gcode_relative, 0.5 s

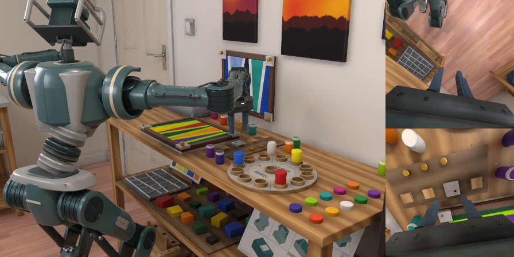R 370 -493 68, 0 0 -100, -86 51 0, 54. L 347 299 123, 0 0 -100, 1 100 0, 30. Base. Camera -1077 -998 541, 86 42 -29, 43 -90 -3

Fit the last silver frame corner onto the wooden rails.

T1 G91 G1 X-10.0 Y-6.6 Z-3.7
